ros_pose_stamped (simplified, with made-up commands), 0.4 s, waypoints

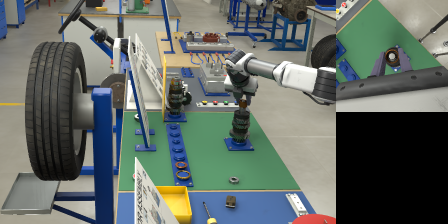R 615 -178 186, -30 -49 -82, -86 51 1, 30. Base. Camera 1024 1284 748, -8 -92 -38, -100 7 4
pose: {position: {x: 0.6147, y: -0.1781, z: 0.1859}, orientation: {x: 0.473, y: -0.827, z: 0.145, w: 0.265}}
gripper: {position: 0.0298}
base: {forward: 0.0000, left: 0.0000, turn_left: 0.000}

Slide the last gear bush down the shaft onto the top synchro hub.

pose: {position: {x: 0.6146, y: -0.1782, z: 0.1587}, orientation: {x: 0.473, y: -0.828, z: 0.146, w: 0.264}}
gripper: {position: 0.0000}
